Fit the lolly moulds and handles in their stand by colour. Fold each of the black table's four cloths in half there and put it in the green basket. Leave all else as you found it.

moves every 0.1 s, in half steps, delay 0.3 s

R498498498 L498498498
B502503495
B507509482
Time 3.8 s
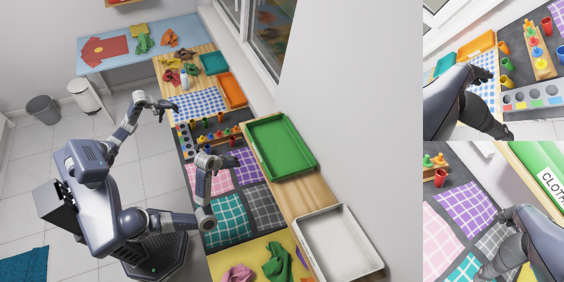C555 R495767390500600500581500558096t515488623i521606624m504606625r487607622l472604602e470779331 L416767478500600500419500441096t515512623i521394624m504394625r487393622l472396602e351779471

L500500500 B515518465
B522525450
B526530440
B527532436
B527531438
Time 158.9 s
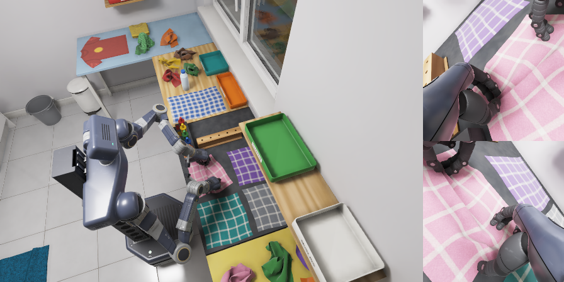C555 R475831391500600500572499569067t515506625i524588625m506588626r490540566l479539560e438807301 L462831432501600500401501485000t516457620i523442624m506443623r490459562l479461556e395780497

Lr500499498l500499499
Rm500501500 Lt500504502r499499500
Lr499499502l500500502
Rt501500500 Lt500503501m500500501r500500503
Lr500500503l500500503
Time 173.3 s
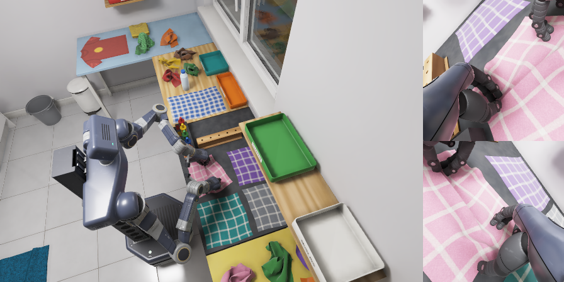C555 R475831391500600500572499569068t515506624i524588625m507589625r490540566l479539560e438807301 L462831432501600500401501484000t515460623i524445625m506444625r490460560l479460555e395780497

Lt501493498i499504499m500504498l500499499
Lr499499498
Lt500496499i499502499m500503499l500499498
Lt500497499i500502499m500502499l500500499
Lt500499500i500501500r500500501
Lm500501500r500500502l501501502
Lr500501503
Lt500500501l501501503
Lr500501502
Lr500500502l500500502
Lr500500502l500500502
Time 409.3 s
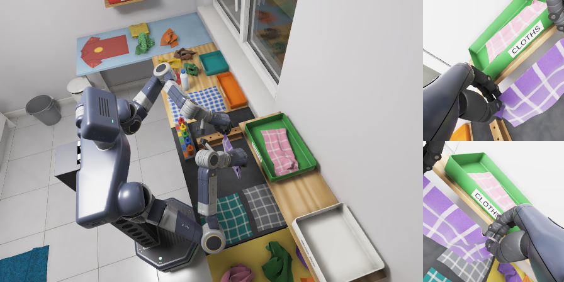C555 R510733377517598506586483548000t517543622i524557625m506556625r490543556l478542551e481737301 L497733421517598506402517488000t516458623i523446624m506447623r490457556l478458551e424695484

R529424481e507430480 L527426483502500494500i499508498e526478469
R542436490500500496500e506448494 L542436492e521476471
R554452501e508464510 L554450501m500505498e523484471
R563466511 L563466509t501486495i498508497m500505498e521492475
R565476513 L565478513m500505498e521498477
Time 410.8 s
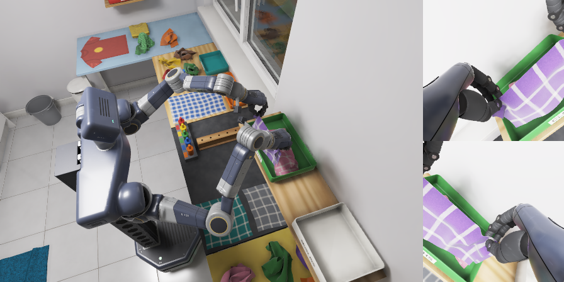C555 R548702377517598505586482548000t517543622i524557625m506556625r490543556l478542551e488708310 L535702421517598505402518488000t516458623i524447625m505449623r490457556l478458551e444687462

R498534500500500502500 L498534500e500512506
R498528500500500502500 L498528500500500502500t501485494
R498516500 L498516502
L498504500m500505498
hold
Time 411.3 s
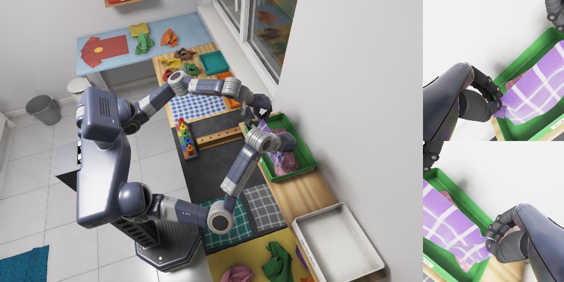C555 R553711378514599505586486549000t517543622i524557625m506556625r490543556l478542551e488712312 L539711422514599504402514488000t517458623i524447625m505449623r490457556l478458551e445690461

hold
Li497509496
hold
L496498502
L494498502
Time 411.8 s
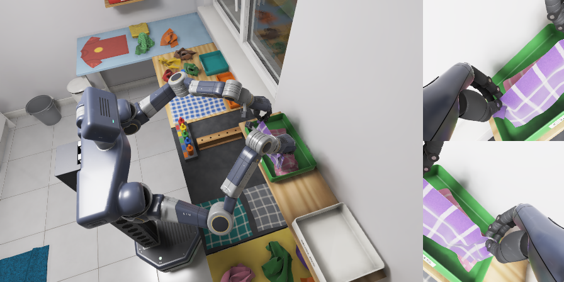C555 R553713378513599505586486549000t517543622i524557625m506556625r490543556l478542551e488714312 L539713422513599505402514488000t517458623i524447625m506449624r490457556l478458551e446691461

hold
R496498500
hold
hold
hold
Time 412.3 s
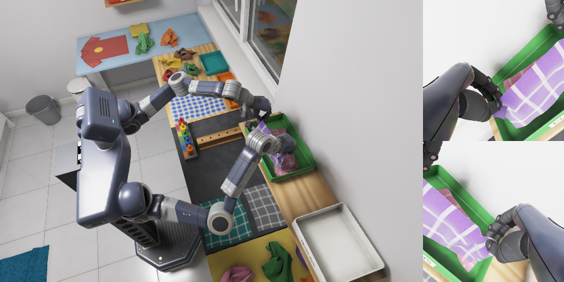C555 R553713378513599505586486549000t517543622i524557625m506556625r490543556l478542551e488714312 L539713422513599505402514488000t516458623i524447625m506449624r490457556l478458551e445691461

hold
hold
hold
R498512502498500502500 L500510500498500502500
R502524502498500504500 L502522502
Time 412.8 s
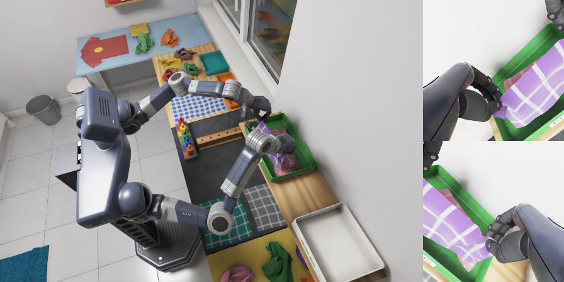C555 R553713378513599505586486549000t517543622i524557625m506556625r490543556l478542551e488714312 L539713422513599505402514488000t516458623i524447625m506449624r490457556l478458551e445691461

R504530502498500504500 L504530504498500504500
R506528504498500504500t500511495 L506530504
R510530506 L510530504498498504500
R514530505500500502500 L514530505
R516530505498500504500 L516530505500500502500
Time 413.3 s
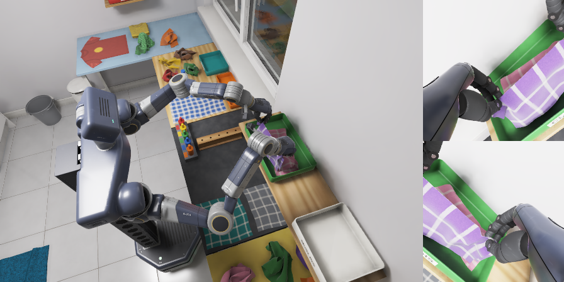C555 R554718379511599503587489549000t517543622i524557625m506556625r490543556l478542551e488716312 L540718423511599503401511488000t516458623i524447625m506449624r490457556l478458551e446694461

R518530507 L518530507500502502500
R520530509500500502500m500493497 L520530509498500504500
R520528509500500502500 L520528507
R520528507 L520528507
R522526507500500500500 L520528509500500502500
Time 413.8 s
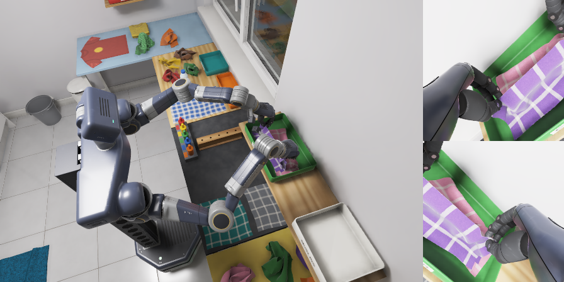C555 R559727380507600502587492549000t517543622i524557625m506556624r490543556l478542551e488718315 L545727424508600503401508488000t516458623i524447625m506449624r490457556l478458551e448698459

R522526507498502502500 L522526509
R522524507 L522526507
R520522507500500500500 L520524507500500500500
R518520507 L516520507
R514518505 L514516505
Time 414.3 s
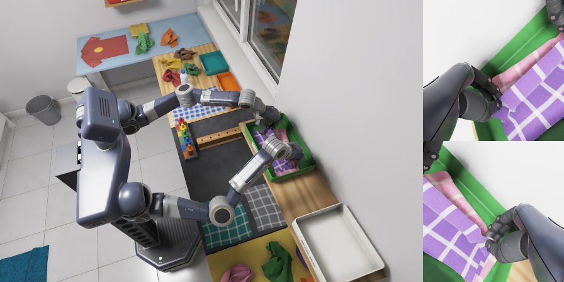C555 R566735382505600501587495548000t517543622i524557625m506555625r490543556l478542551e489719320 L552735426505600502401505487000t516458623i524447625m506449624r490457556l478458551e452702453

R512514505 L512514505
R512514503 L512514505
R510512504 L510512506
L504506502
hold
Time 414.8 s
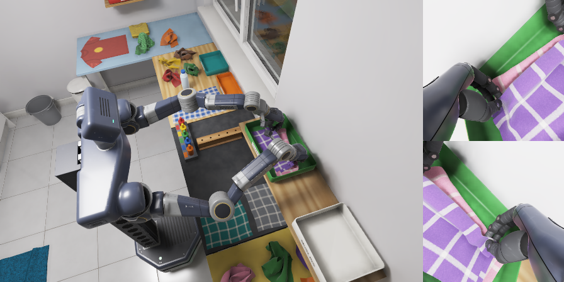C555 R571741384505600502587495549000t517543622i524557625m506556625r490543556l478542551e489719325 L558741428505600502401505487000t516458623i524447625m506449624r490457556l478458551e455705446

hold
hold
R498500500
hold
R498500500500500498500 L496500502500500498500
R500498500502500496500
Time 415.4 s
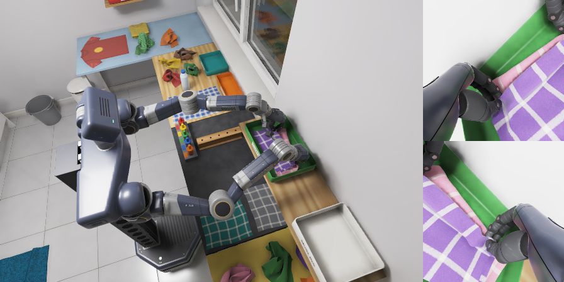C555 R572742384505600502587495549000t517543622i524557625m506556625r490543556l478542551e489719326 L559742428505600502401505487000t516458623i524447625m506449624r490457556l478458551e455705445

R500498500502500494500 L498498502500500496500
R500498500502500494500 L498498502502500496500
R500500500502500494500 L498500502502500496500
R500500500502500494500
R500498500502500494500 L498498502500500496500
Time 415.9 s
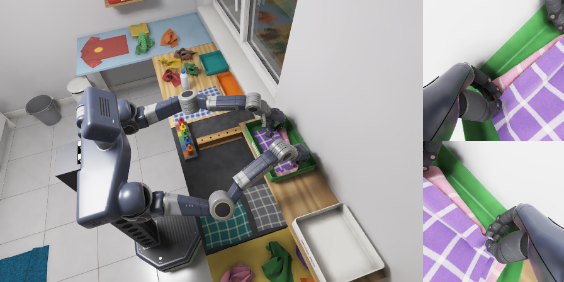C555 R573742385508600502587492549000t517543622i524557625m506556625r490543556l478542551e489720325 L559742429507600502401507487000t516458623i524447625m506449624r490457556l478458551e455705446

R500498498502500494500 L498498502502500496500e500496500
R500498500502500494500 L498500502
R500498500502500494500 L498498502502500496500
R500500500502500496500
R500498500502500496500 L498500502500500496500
